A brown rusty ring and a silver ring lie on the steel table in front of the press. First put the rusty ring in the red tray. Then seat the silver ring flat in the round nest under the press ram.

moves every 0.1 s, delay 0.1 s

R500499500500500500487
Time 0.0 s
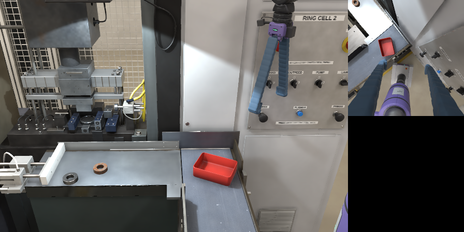C529 R593639526500600500570500572190e659490451

R499499494
R497500484500500500461
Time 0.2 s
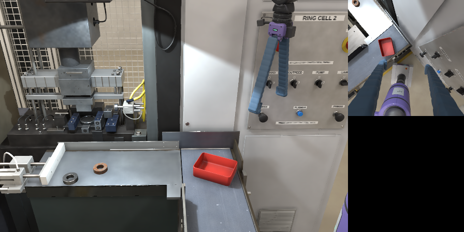C529 R593640526500600500570500572183e659490451

R494501472
R491502462500500500460
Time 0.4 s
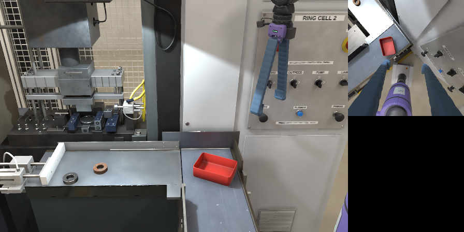C529 R592640522501600500570499572151e659490450

R486505457499500500462
R478507456499500501475
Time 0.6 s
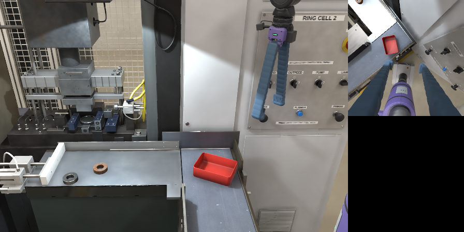C529 R589641511501600501570498571113e662489445

R468511464
R458514475499502502497
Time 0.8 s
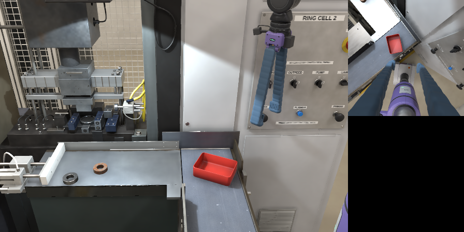C529 R584643504501600502570497571110e662489444

R452516488499503503500
R450516499499502504500
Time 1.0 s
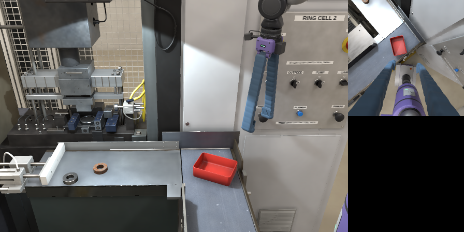C529 R574646500501600503571497570107e657489445

R450515504500502504500
R448516506500503504496
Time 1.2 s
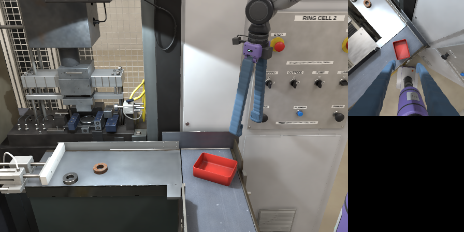C529 R561651500500600504573497569107e645492450

R448516505501503504500
R449516506501502504497
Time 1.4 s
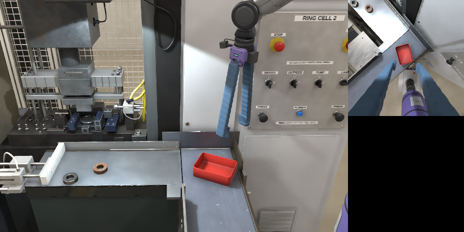C529 R552654501499600504574498567103e640493452

R450515506501502504500
R449516507502502504500
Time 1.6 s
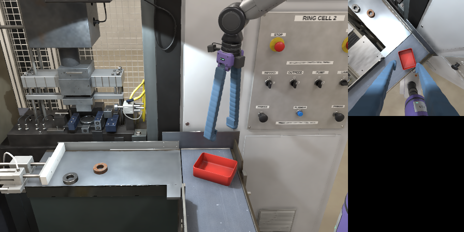C529 R541657502498600505575498566100e631496455

R449516506502502504500
R449516505502502504496
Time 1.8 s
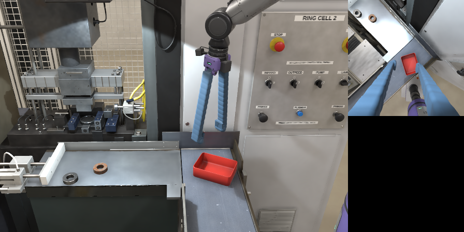C529 R530661503497600507576498565100e622500458

R449516506502502504500
R449516506502502503500
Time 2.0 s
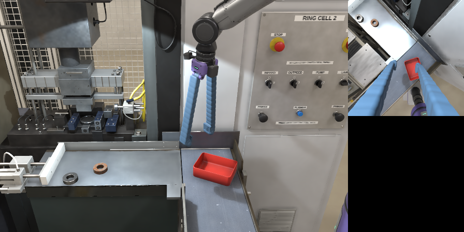C529 R519665504496600508577498564096e613504459

R449515506502503503500
R448515506502503504495
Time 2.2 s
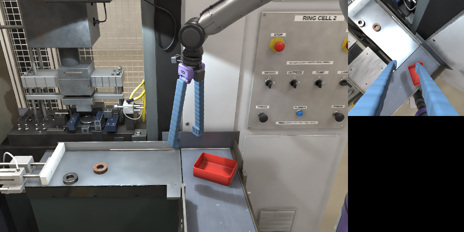C529 R505669506496599510579497561096e599512462

R449516506502502504500
R450516506503502504500
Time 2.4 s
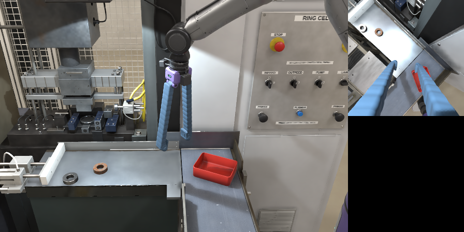C529 R494673507495599511580498560091e590518463

R449516506503502504500
R449515506502502504496
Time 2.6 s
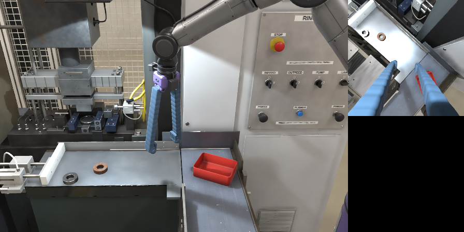C529 R483677508494599513581497559091e582524464

R449515506502502504500
R449516506503502504500
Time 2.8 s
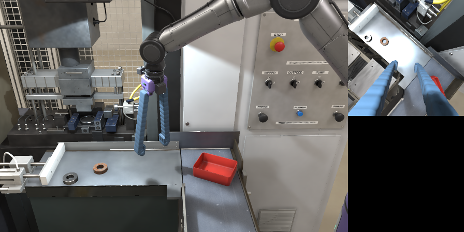C529 R475680509494599513582498557087e578528464

R449516505503502504500
R449516506502502504495
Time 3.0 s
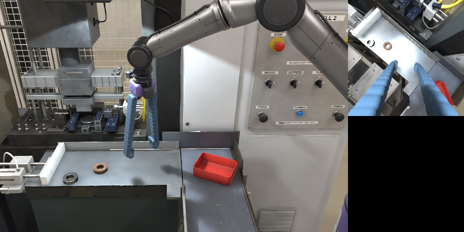C529 R461684510493599515583498556087e566541465

R449516507502502504500
R449517506503502504500
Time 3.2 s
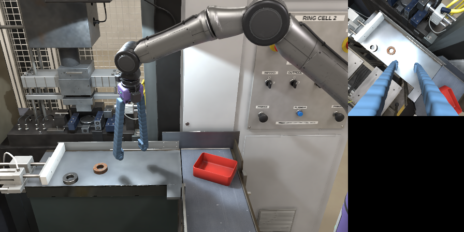C529 R452687512492598516584498555082e562546466

R452516505503502504500
R457516505
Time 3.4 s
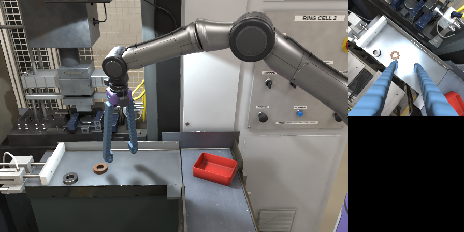C529 R441691512491598518585498553082e554557466

R461515506502501504500
R465513505
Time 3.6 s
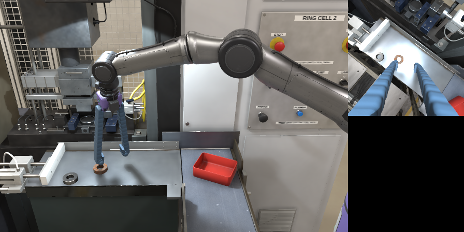C529 R431696514490598519586499552082e545575467

R470510504502501503500
R475509504
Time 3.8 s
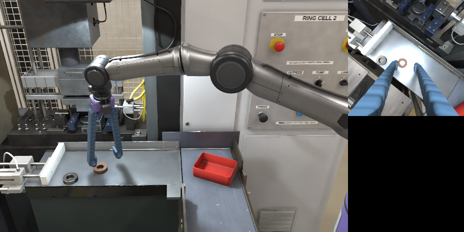C529 R426698514490598519586499551082e543581467

R481507503
R486505502
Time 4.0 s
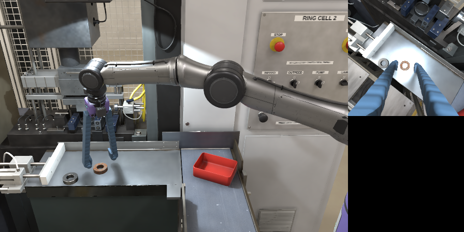C529 R420700515489597520586499551082e537599467

R492501501
R497500501501500501500
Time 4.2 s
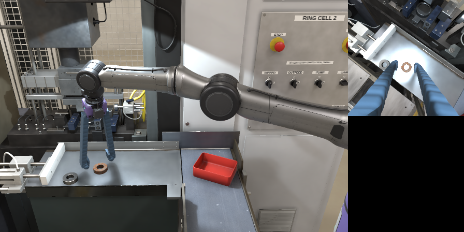C529 R418701515488597520586500551082e536604467

hold
hold
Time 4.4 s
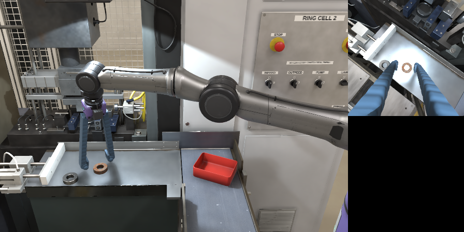C529 R418701515488597521586500551082e536605467

R501506501
R503511503
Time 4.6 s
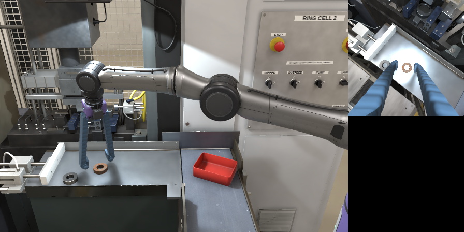C529 R418702515488597521586500551082e536604467

R503511503
R501511502
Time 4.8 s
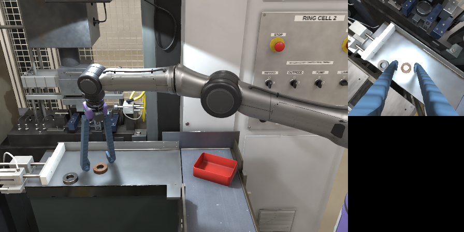C529 R419705516488597521586500551082e536602467

R501511501
R501507500
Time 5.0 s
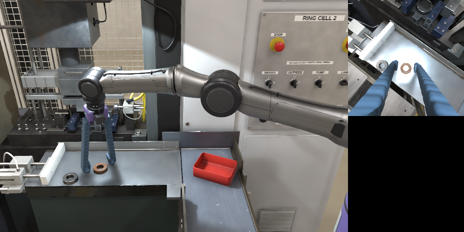C529 R419708517488597521586500551082e537601468

R500503499
hold
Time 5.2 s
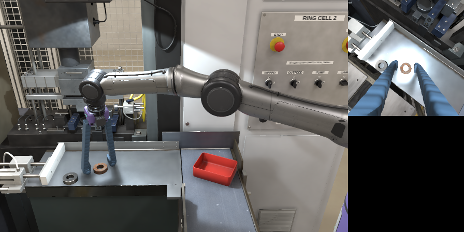C529 R419709517488597521586500551082e537601468

hold
R501499499500500500490
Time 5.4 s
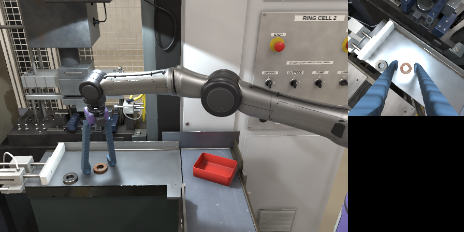C529 R419710517488597521586500551082e537601468

R501499499500500500460
R501499500500500500460
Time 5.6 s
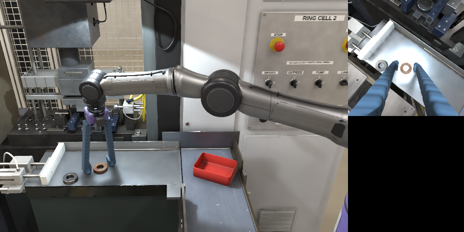C529 R419709517487597520586501551058e537600468

R500501499501500499460
R500500499501500500490
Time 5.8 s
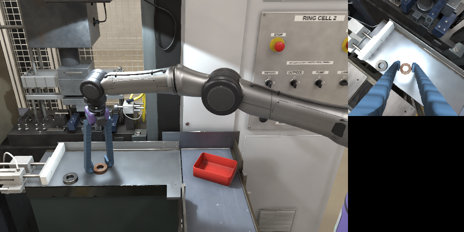C529 R419709517487597520586500551057e537600468

R501500499500500500490
R501500499500500500490
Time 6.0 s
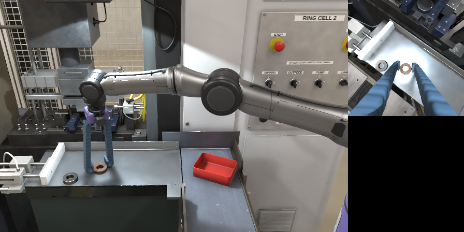C529 R419709517487597521586500551057e537600468

hold
hold
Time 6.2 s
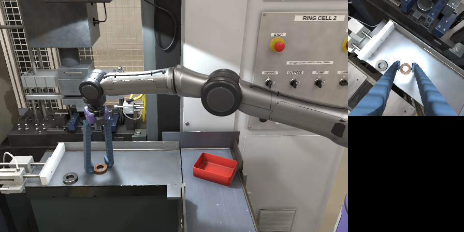C529 R419709517488597521586500551057e537601468

hold
hold
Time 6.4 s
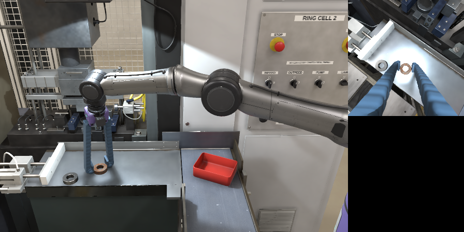C529 R419709517488597521586500551057e537600468

R503491499500501500500
R506481499
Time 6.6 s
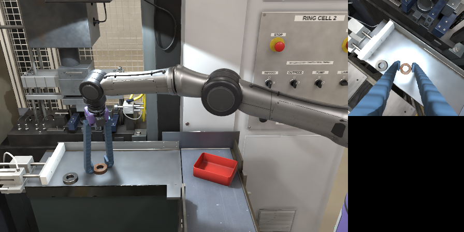C529 R419709517488597521586500551057e537600468

R511466499500502500500
R517457498
